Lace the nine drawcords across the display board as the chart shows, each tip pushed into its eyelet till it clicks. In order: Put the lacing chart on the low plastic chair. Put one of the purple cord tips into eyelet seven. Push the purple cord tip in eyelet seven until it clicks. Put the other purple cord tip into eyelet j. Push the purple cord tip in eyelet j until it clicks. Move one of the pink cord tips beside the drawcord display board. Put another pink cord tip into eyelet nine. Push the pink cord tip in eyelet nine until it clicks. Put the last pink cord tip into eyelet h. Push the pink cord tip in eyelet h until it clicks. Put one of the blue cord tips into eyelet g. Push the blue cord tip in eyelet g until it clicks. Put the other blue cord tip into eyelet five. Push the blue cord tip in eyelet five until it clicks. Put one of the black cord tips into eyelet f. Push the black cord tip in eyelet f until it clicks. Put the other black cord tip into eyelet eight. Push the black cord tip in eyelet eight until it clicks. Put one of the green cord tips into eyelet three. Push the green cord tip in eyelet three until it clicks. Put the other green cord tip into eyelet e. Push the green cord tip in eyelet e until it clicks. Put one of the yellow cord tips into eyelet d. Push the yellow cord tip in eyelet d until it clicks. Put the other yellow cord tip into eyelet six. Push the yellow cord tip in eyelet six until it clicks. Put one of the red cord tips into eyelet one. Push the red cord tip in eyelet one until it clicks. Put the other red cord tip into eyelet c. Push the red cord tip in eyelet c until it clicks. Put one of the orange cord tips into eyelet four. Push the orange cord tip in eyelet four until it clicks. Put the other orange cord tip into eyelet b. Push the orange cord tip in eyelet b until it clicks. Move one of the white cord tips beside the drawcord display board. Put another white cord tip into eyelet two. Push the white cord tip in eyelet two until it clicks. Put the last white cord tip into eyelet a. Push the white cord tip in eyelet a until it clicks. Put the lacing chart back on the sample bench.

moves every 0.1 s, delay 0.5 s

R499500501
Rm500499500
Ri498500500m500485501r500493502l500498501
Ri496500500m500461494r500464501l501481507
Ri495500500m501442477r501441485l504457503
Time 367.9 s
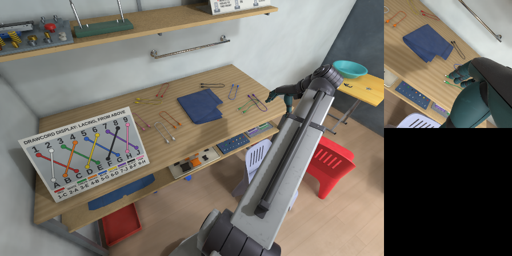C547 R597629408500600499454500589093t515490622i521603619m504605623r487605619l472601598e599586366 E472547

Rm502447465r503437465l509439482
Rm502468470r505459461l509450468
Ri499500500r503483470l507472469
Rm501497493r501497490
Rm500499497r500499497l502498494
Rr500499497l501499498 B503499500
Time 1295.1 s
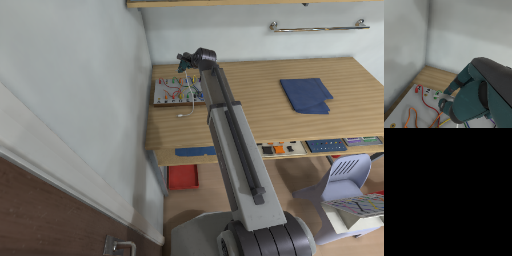C553 R484636445456589511495486599000t516542621i516565623m507533571r493529564l483531557e515599390 E495553

R491499512503490488500
R491500512503490488500
R491501512503489488500
R491502512504489488500
R491503512505489488500
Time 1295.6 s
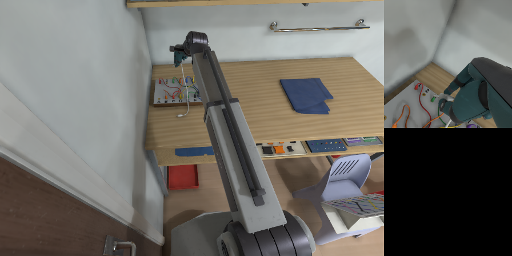C553 R479633452477597505472489595000t516542622i515565623m507533574r492529568l483531560e507592401 E495553

R491505512505489488500t501507498i501493499
R491506511506489489500t501508497i501492499m500500501r500500498l501500500
R491508511507489489500t501509496i501491498m500500499r500500497l501500499
R491510511507489489500t501511495i501490498m500499497r500500496l500500498
R491512511507489489500t501512495i502489498r500500496
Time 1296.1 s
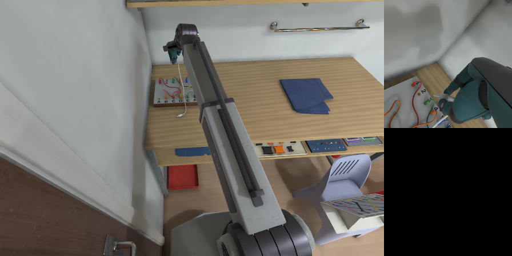C553 R474634458499600508451492587000t516542622i515565623m507533574r492529569l483530561e498590409 E495553

R492514511508489490500t501512495i502488497m500499497r500500496l501501498
R492516511509488490500
R491519511509488490500
R491524511509488491500
R492527511510488492500
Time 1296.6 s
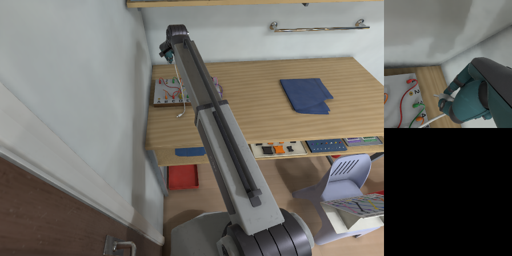C553 R470638465517596522432496573000t516542621i515565623m507533573r492529566l483530559e490594413 E495553

R493532511511488492500
R493536510511488492500
R494539509510489494500
R495541508509490495500
R497537506506493497500
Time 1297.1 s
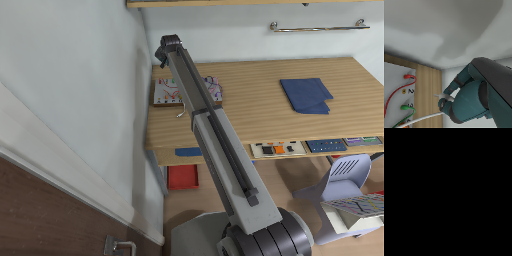C553 R465649472527586542417499555000t516542621i516565622m507532571r492529564l483531557e484607415 E495553

R499530503503497499500
R501521501t501510496i501490498
R501512500t500506498i500494499
R501506500t500505498i500495499m500500502r499500500l501500502
Rm500500503r499500502l501500504
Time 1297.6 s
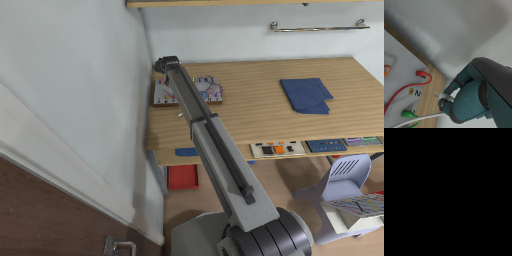C553 R461670478527573563407502537000t516542621i516565622m507532571r492529564l483531557e483629415 E495553

Rm500501504
Rr500500502l501500504
R501499500
hold
R501499500
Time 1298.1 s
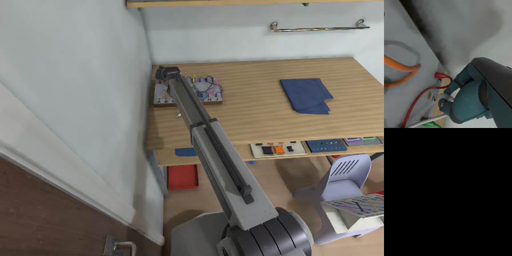C553 R460678478526572564407502536000t516542622i515565623m507532572r492529565l483531557e483635415 E495553

R501498499
hold
hold
R501500501
hold
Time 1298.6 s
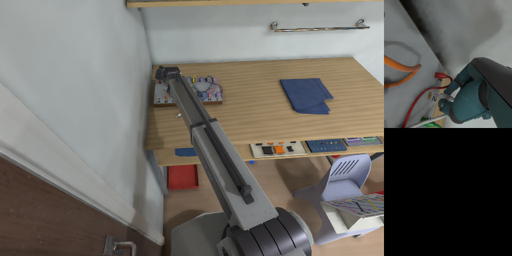C553 R460678478526572564407502536000t516542621i515565622m507533574r492529568l483531561e483635415 E495553

hold
hold
hold
Rm500500502
hold
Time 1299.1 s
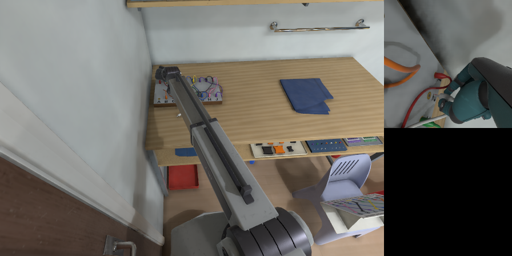C553 R460677478526572564407502536000t516542621i515565622m507533574r492529568l483531561e483635415 E495553

hold
R502500501
R503501502
R503503502
R502506501
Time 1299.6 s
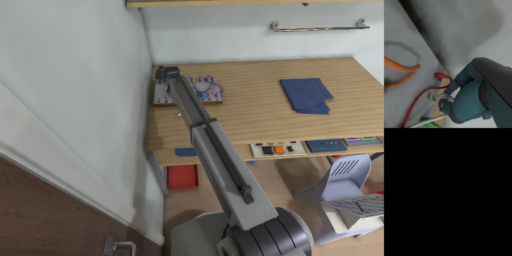C553 R460677478526572564407502536000t516542621i515565622m507533574r492529568l483531561e483635415 E495553

R501506500
R501504500
R501502500
R501502500
R501502500
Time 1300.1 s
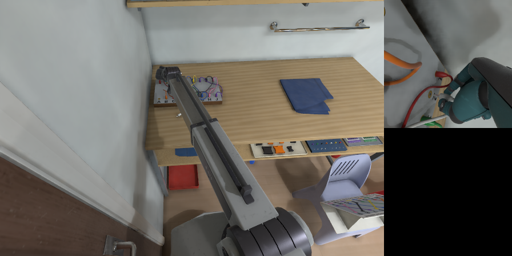C553 R461679478526572564407502536000t516542621i515565622m507533575r492529568l483531561e484636416 E495553

hold
hold
hold
hold
hold
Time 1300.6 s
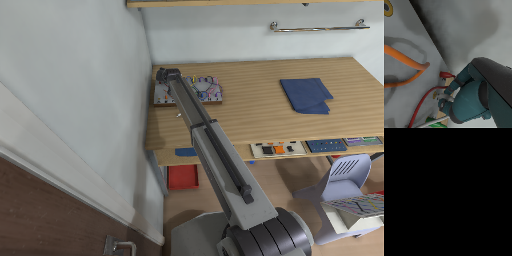C553 R461681478526572564407502536000t516542621i515565622m507533575r492529568l483531561e484638415 E495553

hold
hold
hold
hold
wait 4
R502501501
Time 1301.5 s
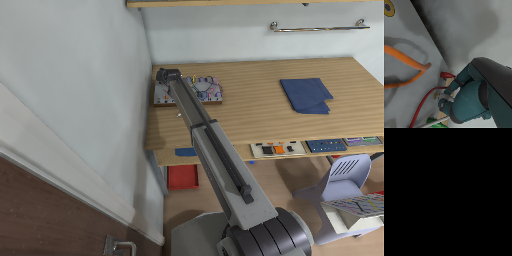C553 R461681478526572564407502536000t516542621i515565622m507533575r492529568l483531561e484638415 E495553

R502502501t500509497i501491499m500500501
R502502501t500510496i501489498m500499499r500500497l501500499
R502503501t501512495i502486497m500499497r500500496l501500498
Rt501514494i502484496m500499497l500500497
R501503500t502516493i503482496m500500497r499500496
R501504500t502518492i503480495
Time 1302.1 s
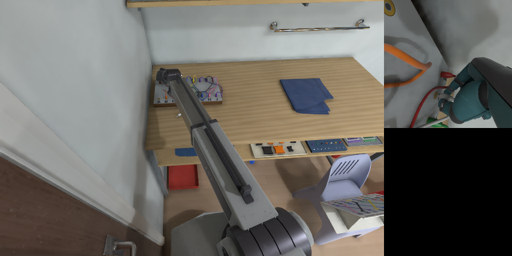C553 R461681478526572564407502536000t516542621i515565623m507533575r492529568l483531561e484638416 E495553

Rt503519491i504478494l501500499
R502502501t502520490m500499498r500500498
hold
hold
R502501500t503522488i503476492m500500499
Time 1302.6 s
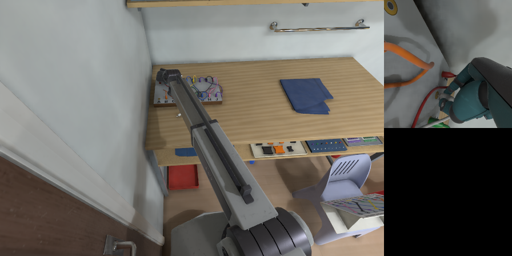C553 R461682478526572564407502536000t516543621i515564623m507533572r492529565l482531557e484639416 E495553

R502500500t502518491i502480494
Rt501506498i500493499r500500499
R502500501t499499500i499500500m500499500r500500501l500500501
Rm500499500r499500500l500500501
Rt500499500i501500500m500499500r499500500l501500500
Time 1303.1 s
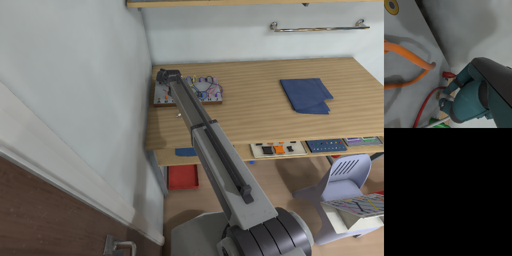C553 R461682478526572564407501536000t516543621i517565623m507533571r492529564l483531557e484639416 E495553

Rt500499500m500500499r500500499l500500499
Rt500497500i500502500
Rt500496500i500503500m500501500
Rt500497500l501500500
Rt500497500i500501500m500500503r500500503l500500502
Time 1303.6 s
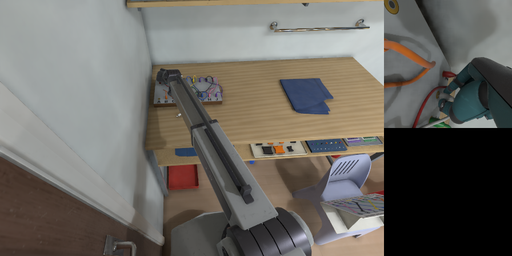C553 R461682478526572564407502536000t516542621i516567623m507532571r492529564l482530557e484639416 E495553

R501499500t499494500i499499500m500501503r499501507l500501508
R500497500500500501500i498497500m500502511r499500505l500500507
R498494501t499495501i499496500r499502509l500501509
R498493501m500501505l500501505
R498494501501500501500i500497499m499502506r500502506l500502505
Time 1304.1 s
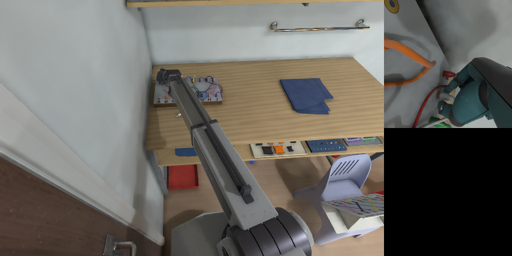C553 R462682478526572564407502536000t516538622i517569623m507533571r492529564l482530556e484639416 E495553

Ri500498500m499502505l500501502
Rr500501502l500501502
R501499500t500503500i499503501r500500502l500500503
Rt500506500i500499500m500500501r500500501
Ri501496499
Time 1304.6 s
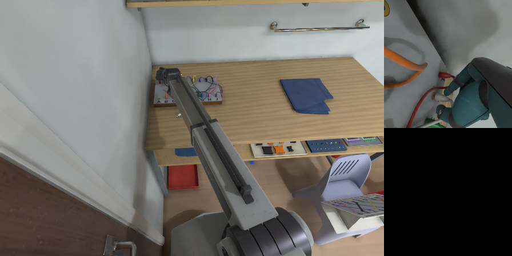C553 R460679479525572565407501536003t515531622i516565623m507535582r491531575l482532566e484637416 E495553

Rt500506499
Rt500505500
Rt500505500i499503501
Ri499504501
Rt500499499
